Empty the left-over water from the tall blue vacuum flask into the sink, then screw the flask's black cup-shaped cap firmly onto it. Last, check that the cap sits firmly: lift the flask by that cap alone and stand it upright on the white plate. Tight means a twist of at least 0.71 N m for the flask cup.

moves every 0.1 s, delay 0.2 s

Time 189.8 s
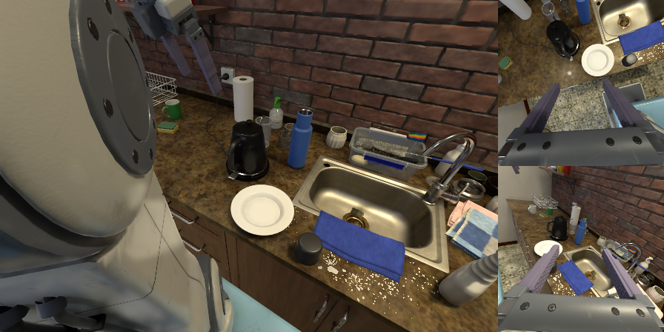C541 R595554278472523593594486531080e548508231 L481538354519591536572512431080e482508264

hold
R502501509502500499500
R506503523505500497500
R509506541509500495500
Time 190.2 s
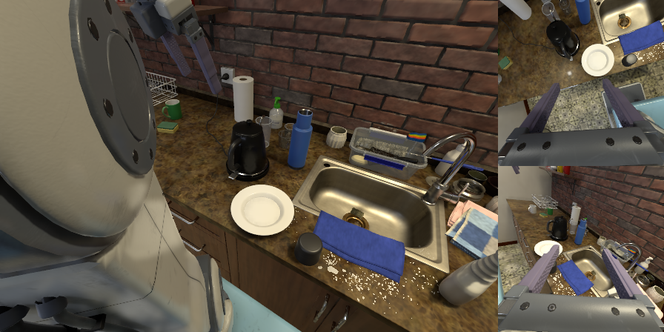C541 R595554278472523593594486531080e548508231 L481538354519591536572512431080e482508264

R512508556512501494500
R512511566513502495500
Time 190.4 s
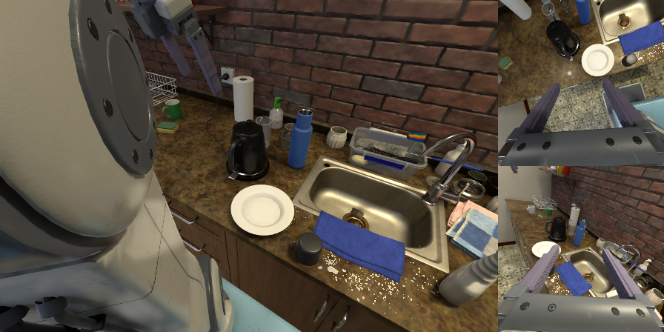C541 R596554281473521594594484531080e548508231 L481538354519591536572512431080e482508264

R512512571513503496500
R509515573512504497500
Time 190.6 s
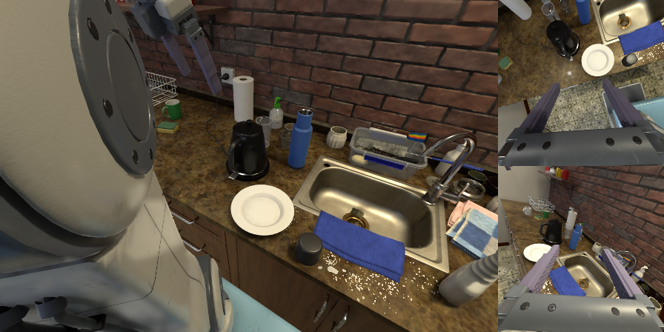C541 R598556292473515595593478530080e552507230 L481538354519591536572512431080e482508264

R506516573510504499500
R503518573508505501500
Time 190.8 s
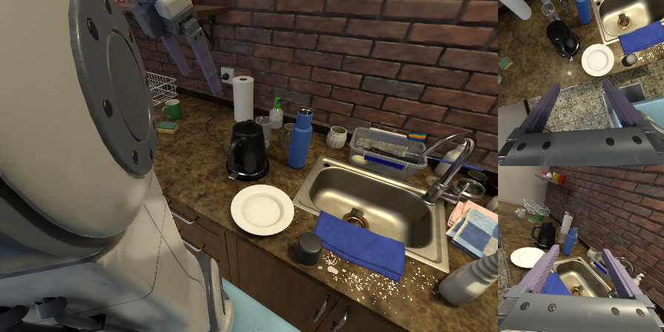C541 R600558303474508596593474527080e558507230 L481538354519591536572512431080e482508264

R500520572506505502500
R497523572505505503500
